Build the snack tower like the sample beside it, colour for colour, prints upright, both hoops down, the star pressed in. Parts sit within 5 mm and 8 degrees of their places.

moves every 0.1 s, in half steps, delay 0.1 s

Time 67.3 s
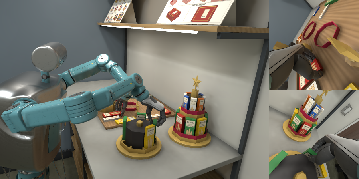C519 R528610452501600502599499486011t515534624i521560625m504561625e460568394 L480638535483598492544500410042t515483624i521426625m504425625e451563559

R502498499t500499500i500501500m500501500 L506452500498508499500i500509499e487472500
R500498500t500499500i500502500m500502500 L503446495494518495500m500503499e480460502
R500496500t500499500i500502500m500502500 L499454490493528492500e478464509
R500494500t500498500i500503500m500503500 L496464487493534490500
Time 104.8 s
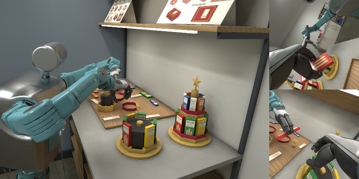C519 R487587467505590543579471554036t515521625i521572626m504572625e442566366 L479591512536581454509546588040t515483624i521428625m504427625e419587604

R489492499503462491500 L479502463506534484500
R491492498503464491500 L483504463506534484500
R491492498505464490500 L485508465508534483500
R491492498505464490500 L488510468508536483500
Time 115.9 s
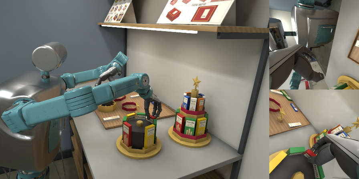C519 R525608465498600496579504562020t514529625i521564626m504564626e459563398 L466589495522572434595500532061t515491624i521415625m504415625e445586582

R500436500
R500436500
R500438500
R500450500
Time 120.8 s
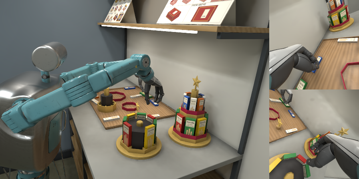C519 R525588465498600496579504562035t515522625i521572626m504571626e457556403 L520615584505599484401507514000t515459624i522449625m504451625e423583602

L528514544508462506500
L528514544508460506500i499503499
L527514542508460506500
L527514542508462506500e534488473
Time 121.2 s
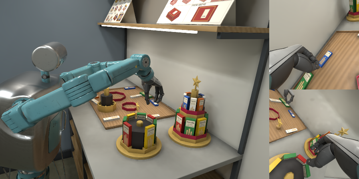C519 R525588465498600496579504562035t515522625i521572626m504571626e457556403 L525618594503600491401502486000t515459624i522449625m504451625e428581598

L527516542507464504500e533488471
L527516542509464503500
L521518537509468503500t501496499i500504499
L517524530507472502500
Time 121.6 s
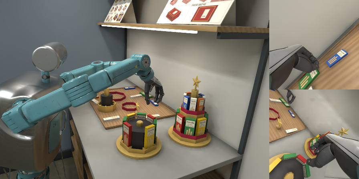C519 R525588465498600496579504562035t515522625i521572626m504571626e457556403 L531621603501600497408500460000t515459624i521449625m504451625e436580592

L512532519504482501500
L507536508502492499500
L503524503i499503499
Lt500496499
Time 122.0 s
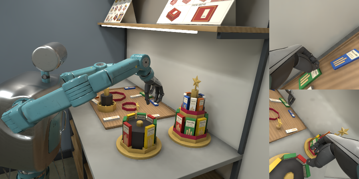C519 R525588465498600496579504562035t515522625i521572626m504571626e457556403 L534627607500600500415500448000t515459624i522449626m504451625e440582588

L500500500500500500500
hold
Li500503499
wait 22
L499518498
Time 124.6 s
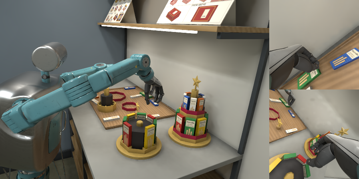C519 R525588465498600496579504562035t515522625i521572626m504571626e457556403 L534629608500600500415500448000t515459624i522449626m504451625e440583588

L501536498
L502542499
L500534500
L497520503
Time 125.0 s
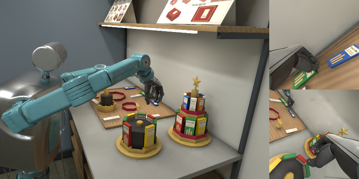C519 R525588465498600496579504562035t515522625i521572626m504571626e457556403 L534635607500600500415500448000t515459624i522449626m504451625e440585588

L493508511
L490500515
L487500520
L486500523
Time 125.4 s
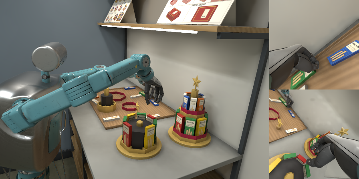C519 R525588465498600496579504562035t515522625i521572626m504571626e457556403 L532637610500600500415500448000t515459624i522449626m504451625e439586590

L486500523
L486500523
L484500523
L484500523
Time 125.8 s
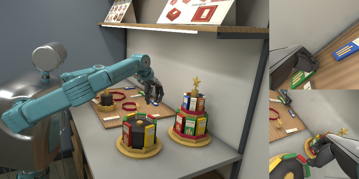C519 R525588465498600496579504562035t515522625i521572626m504571626e457556403 L529637614500600500415500448000t515459624i522449626m504451625e436587593

L485500525
L483500528
L482498530
L489492520
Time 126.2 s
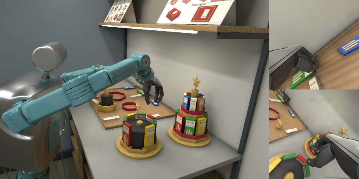C519 R525588465498600496579504562035t515522625i521572626m504571626e457556403 L526637620500600500415500448000t515459624i522449626m504451625e433587595

L497484505
L501474498e503482497
L501468498
L500462500
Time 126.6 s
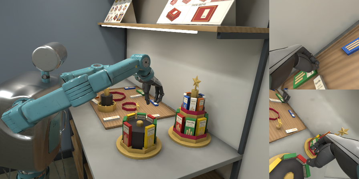C519 R525588465498600496579504562035t515522625i521572626m504571626e457556403 L525633621500600500415500448000t515459624i522449626m504451625e432586596

L500464500
L502476499
hold
L500498500
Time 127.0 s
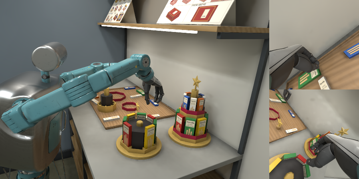C519 R525588465498600496579504562035t515522625i521572626m504571626e457556403 L525627621500600500415500448000t515459624i522449626m504451625e433583595

Lt501496499
L500500500
hold
Lt500497499
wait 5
